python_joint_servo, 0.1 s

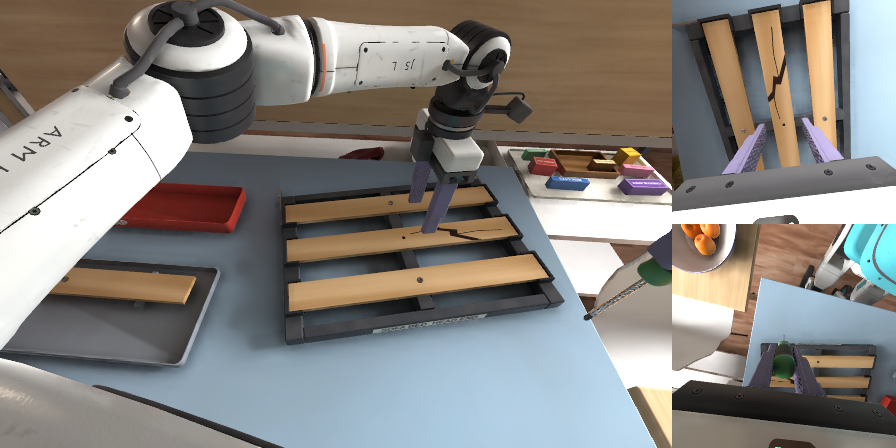R joints 116 54 -85 110 115 -109 -135, 380 -241 287, 0 0 -100, -28 96 0, 29. L joints 99 -4 -105 51 -73 85 -14, 547 -29 113, -1 1 -100, -92 -40 1, 66. Torso joints 310. Base. Head 16 48. Camera 146 21 497, 64 18 -75, 27 -96 0
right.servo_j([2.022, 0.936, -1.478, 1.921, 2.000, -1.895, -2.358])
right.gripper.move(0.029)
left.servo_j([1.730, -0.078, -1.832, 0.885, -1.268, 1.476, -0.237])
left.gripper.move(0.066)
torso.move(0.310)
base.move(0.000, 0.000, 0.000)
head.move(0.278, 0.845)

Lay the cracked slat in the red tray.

right.servo_j([2.022, 0.936, -1.478, 1.922, 2.000, -1.894, -2.356])
right.gripper.move(0.000)
left.servo_j([1.678, -0.156, -1.842, 0.754, -1.287, 1.455, -0.277])
torso.move(0.311)
